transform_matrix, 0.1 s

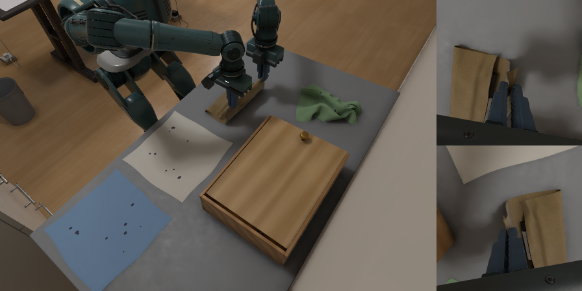R 533 -86 82, -1 1 -100, -100 3 1, 2. L 539 76 81, 0 0 -100, 100 -1 0, 7. Base. Camera 933 -595 739, -41 43 -80, 78 62 -6
right matrix: -0.030 -1.000 -0.010 0.533 -1.000 0.030 0.007 -0.086 -0.007 0.010 -1.000 0.082; gripper: 0.002
left matrix: 0.013 1.000 0.000 0.539 1.000 -0.013 0.001 0.076 0.001 0.000 -1.000 0.081; gripper: 0.007
base: 0.000 0.000 0.000

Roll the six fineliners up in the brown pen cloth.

right matrix: -0.030 -0.999 -0.013 0.518 -1.000 0.029 0.007 -0.085 -0.006 0.013 -1.000 0.087; gripper: 0.000
left matrix: 0.014 1.000 -0.002 0.524 1.000 -0.014 0.001 0.077 0.001 -0.002 -1.000 0.087; gripper: 0.008
